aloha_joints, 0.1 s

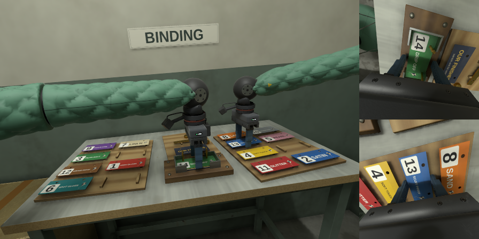R joints 118 56 -121 117 -79 77 -26, 688 -295 26, 0 1 -100, 99 -15 0, 55. L joints 99 25 -93 113 97 -87 -17, 636 -60 44, 0 0 -100, 97 -26 0, 65. Torso joints 454. Camera 201 147 331, 89 -33 -30, -37 -93 -7
[1.724, 0.439, -1.631, 1.979, 1.691, -1.521, -0.299, 0.59, 2.065, 0.981, -2.104, 2.035, -1.386, 1.345, -0.457, 0.50, 0.454]

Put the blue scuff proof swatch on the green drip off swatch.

[1.752, 0.443, -1.614, 1.973, 1.726, -1.540, -0.307, 0.63, 2.091, 0.968, -2.096, 2.039, -1.359, 1.361, -0.447, 0.48, 0.454]
